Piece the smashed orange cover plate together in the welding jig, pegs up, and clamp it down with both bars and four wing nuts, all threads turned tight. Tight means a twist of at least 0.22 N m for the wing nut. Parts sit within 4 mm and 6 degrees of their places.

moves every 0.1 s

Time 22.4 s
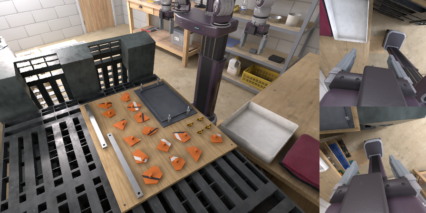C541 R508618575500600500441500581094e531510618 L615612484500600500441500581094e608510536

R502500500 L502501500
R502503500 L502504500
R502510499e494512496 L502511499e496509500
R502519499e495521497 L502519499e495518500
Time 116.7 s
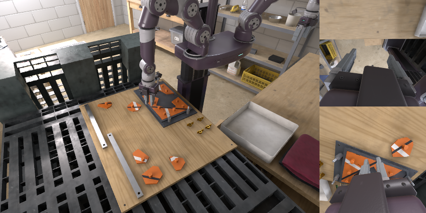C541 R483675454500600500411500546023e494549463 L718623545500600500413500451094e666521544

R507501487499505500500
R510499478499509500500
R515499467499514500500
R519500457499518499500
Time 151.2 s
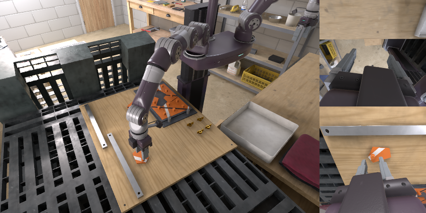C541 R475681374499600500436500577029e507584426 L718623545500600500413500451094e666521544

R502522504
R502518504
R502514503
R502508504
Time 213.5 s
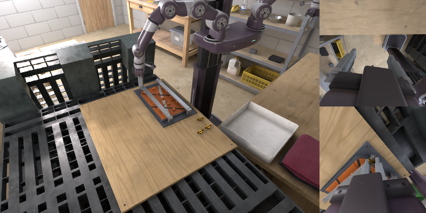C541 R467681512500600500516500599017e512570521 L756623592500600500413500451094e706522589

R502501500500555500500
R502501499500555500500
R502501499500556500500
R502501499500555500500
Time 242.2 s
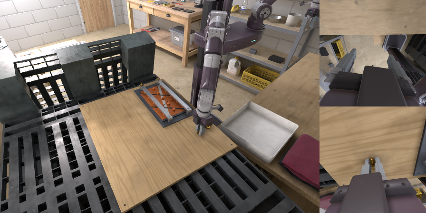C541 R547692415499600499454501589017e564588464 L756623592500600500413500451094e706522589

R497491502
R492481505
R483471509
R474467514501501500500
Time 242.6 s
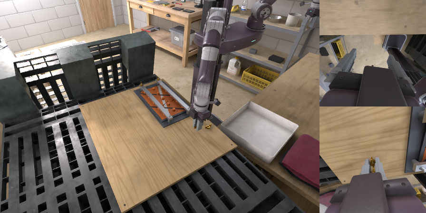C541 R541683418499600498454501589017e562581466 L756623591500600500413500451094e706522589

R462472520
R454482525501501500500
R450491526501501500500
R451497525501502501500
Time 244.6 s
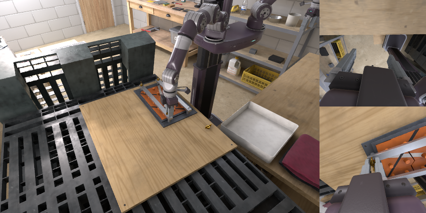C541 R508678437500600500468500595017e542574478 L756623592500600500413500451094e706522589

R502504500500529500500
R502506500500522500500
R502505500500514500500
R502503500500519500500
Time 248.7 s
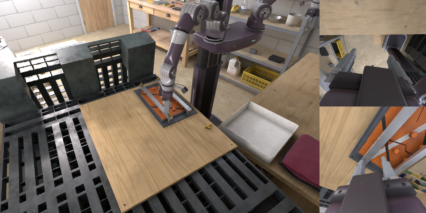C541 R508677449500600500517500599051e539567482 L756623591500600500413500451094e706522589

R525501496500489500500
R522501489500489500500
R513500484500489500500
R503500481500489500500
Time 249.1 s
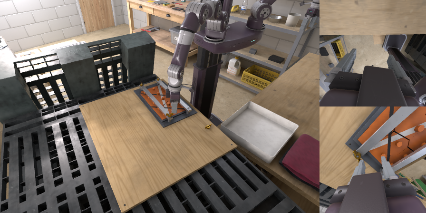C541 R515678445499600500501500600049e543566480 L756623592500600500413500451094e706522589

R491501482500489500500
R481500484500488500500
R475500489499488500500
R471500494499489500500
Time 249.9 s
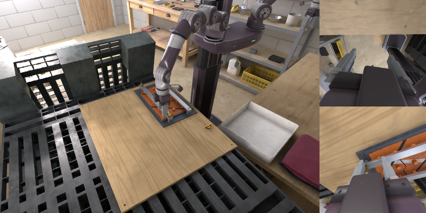C541 R499678442500600500468500595051e536574481 L756623591500600500413500451094e706522589

R512499519500490501500
R520500516500489500500
R524500510501488500500
R525500502501489500500
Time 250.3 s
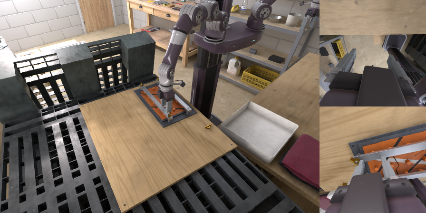C541 R506678449499600500453500588050e538568483 L756623592500600500413500451094e706522589

R519500492500489500500
R512501485500489500500
R503501480501489499500
R494500476500489500500
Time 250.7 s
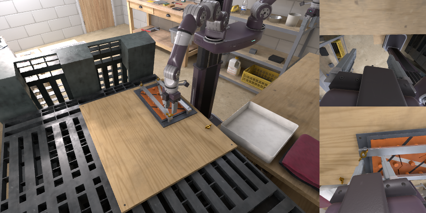C541 R510678444500600500440500580050e541569480 L756623592500600500413500451094e706522589

R485500476499488500500
R479500479499489500500
R477500487500489500500
R479501497500489500500
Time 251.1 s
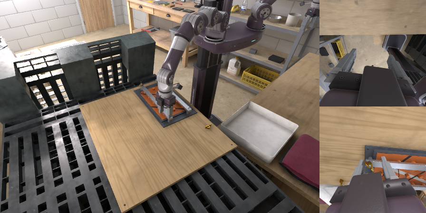C541 R502678436500600500427500568050e538578478 L756623591500600500413500451094e706522589

R484500507499489501500
R491500515499489501500
R500500521500489501500
R509500524501489500500
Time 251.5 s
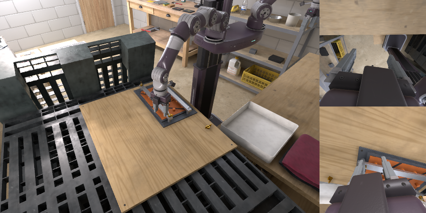C541 R497678440500600499417500556051e535577481 L756623591500600500413500451094e706522589

R515500521501489500500
R520500515500489500500
R521499504500489501500
R519500493501489500500
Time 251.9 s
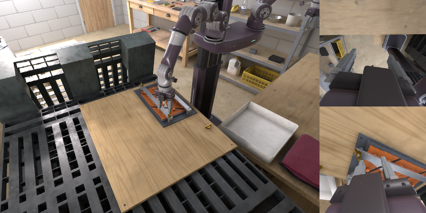C541 R503678446499600499409500541049e538570482 L756623592500600500413500451094e706522589

R516500484501490500500
R513501479500491500500
R510500480500492500500
R506500485500495500500
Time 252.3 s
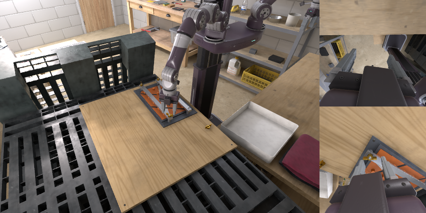C541 R508678439499600500404499529050e541572478 L756623592500600500413500451094e706522589

R504501491500487500500
R502504497500469500500
R501505499499455500500
R502506500499451500500
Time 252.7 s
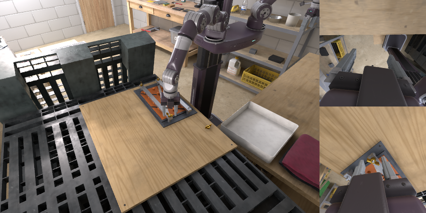C541 R509679437500600500401500489050e541574477 L756623592500600500413500451094e706522589

R502506500500457500500
R502504500500470500500
R502502500500483501500
R502501500500493501500
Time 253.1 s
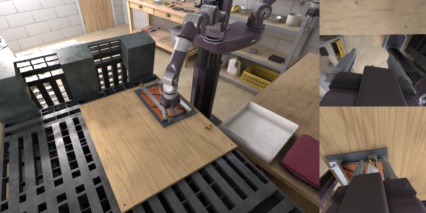C541 R509681437500600500416500445050e541576477 L756623591500600500413500451094e706522589

hold
hold
R501500500
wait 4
R502500500
hold
hold
R502500500500500500482
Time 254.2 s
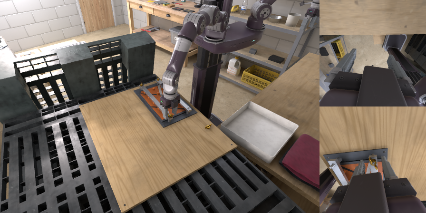C541 R509681437500600500417500444050e541576477 L756623592500600500413500451094e706522589

R501501500500500500460
R501501500500500500460
R501500500500500500479
hold
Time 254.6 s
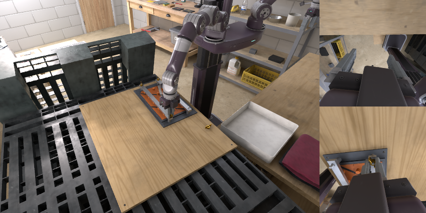C541 R508681437500600500417500444017e541576477 L756623591500600500413500451094e706522589

R502500500500504500500
R502500500500522500500
R502500500500541500500
R502500500500551500500
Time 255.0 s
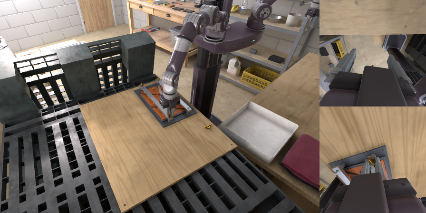C541 R508681437500600500404500472017e541576477 L756623592500600500413500451094e706522589

R502500500500553500500
R502500500500553500500
R502500500500553500500
R502500500500553500500
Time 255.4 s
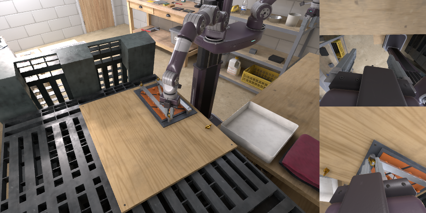C541 R508681437499600500412500547017e541576477 L756623592500600500413500451094e706522589

R502500500500553500500
R502500500500553499500
R502500500500554499500
R502500501500554500500
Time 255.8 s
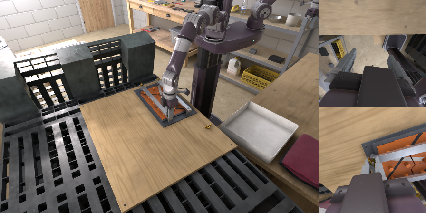C541 R508681437500600500471500596017e541576477 L756623591500600500413500451094e706522589

R502500501500553500500
R502500501500553500500
R502500501500553500500
R502500501500553500500
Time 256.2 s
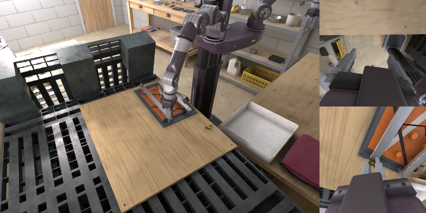C541 R508681436499600499538501593017e541576477 L756623591500600500413500451094e706522589

R502500501501551500500
R502500501501543499500
R502500501500532500500
R502500501500519500500
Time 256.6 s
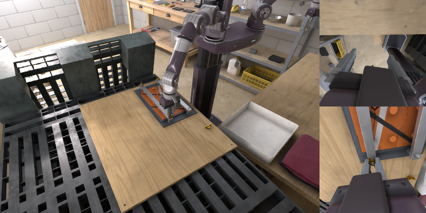C541 R508681436500600500588500547018e541576477 L756623591500600500413500451094e706522589

hold
hold
R502500501500503500532
hold
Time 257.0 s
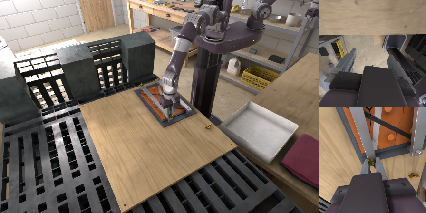C541 R508681437500600500591500542034e541576477 L756623591500600500413500451094e706522589

R502500500
hold
hold
hold
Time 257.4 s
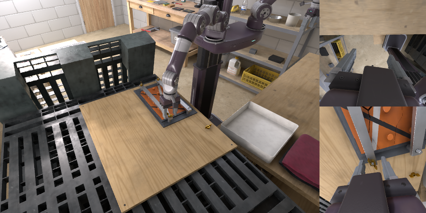C541 R509681437500600500592500540050e541576477 L756623591500600500413500451094e706522589

R506494499500496500500
R511488498500491500500
R520485496500483500500
R529485494500475500500
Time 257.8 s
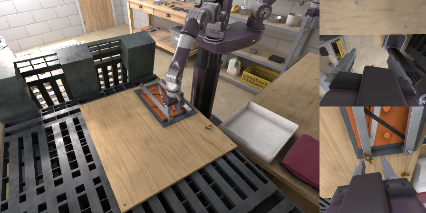C541 R513677436500600500585500552050e544572477 L756623592500600500413500451094e706522589

R540490491500465501500
R549497489500456500500
R556501488501449500500
R559501487500446500500
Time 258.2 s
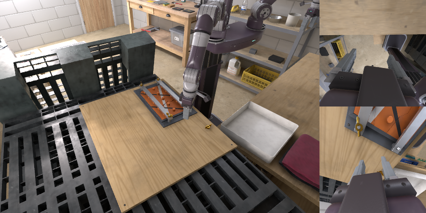C541 R534675430499600500530501595050e555567473 L756623591500600500413500451094e706522589

R558501489500448500500
R553502489500452500500
R544507491501460499500
R534510492500469499500
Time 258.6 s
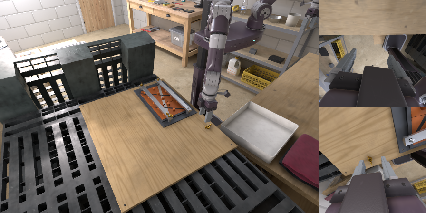C541 R555676426499600500466500594050e568566469 L756623592500600500413500451094e706522589

R524511495500479499500
R515509497500488500500
R508505498500495500500
hold
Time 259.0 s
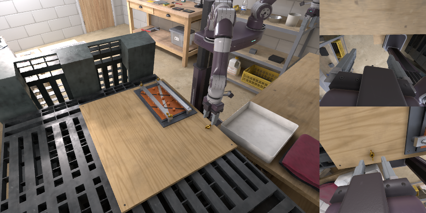C541 R560679424499600500452500588050e572569468 L756623592500600500413500451094e706522589

hold
R501500500500500500500
hold
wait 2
R501512498500500500480
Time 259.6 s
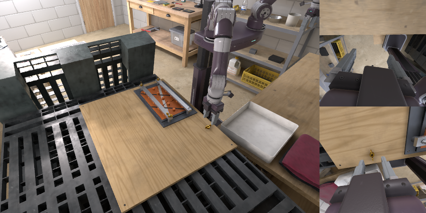C541 R560679424500600499452500588050e572569468 L756623592500600500413500451094e706522589

R501522498
R501524498500499500500
R501520498
R501518500
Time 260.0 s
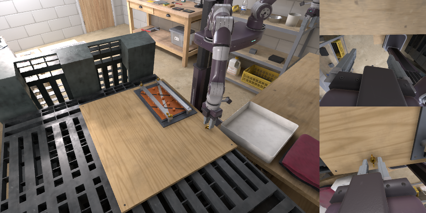C541 R559688424500600500451500587030e571577466 L756623591500600500413500451094e706522589

R501516501
R501509500
R502503499
hold
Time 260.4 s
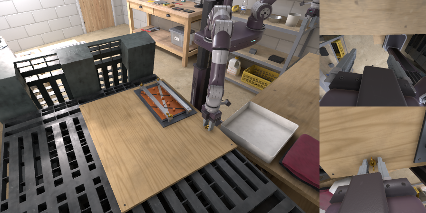C541 R559692424500600499451500587030e571580465 L756623592500600500413500451094e706522589

R502501500500500500470
hold
hold
hold
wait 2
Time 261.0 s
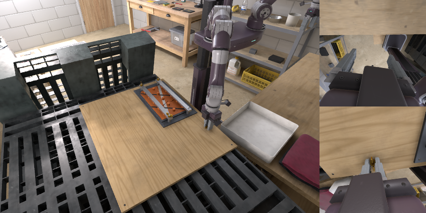C541 R559692424500600499451501587017e571580465 L756623592500600500413500451094e706522589

R500491500
R499481502
R494471507
R488467515500499501500
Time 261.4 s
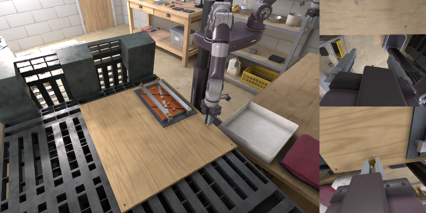C541 R557683426500600499451501587017e570573467 L756623591500600500413500451094e706522589

R481472524500498501500
R475481532501497500500e476473514 Le491495499
R469491537502497500500
R467498539502497500500
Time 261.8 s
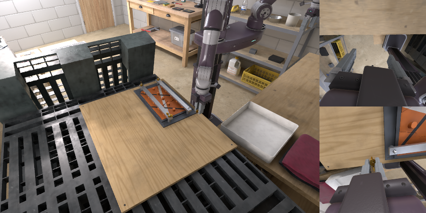C541 R548676438500600499448501585017e563560473 L756623592500600500413500451094e706522589

R471501536501497501500
R477500529
R485500520501498501500
R492501512
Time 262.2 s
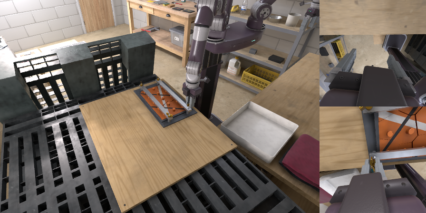C541 R537676452500600500444500583017e555557479 L756623592500600500413500451094e706522589

R497501505
hold
R501500500
hold
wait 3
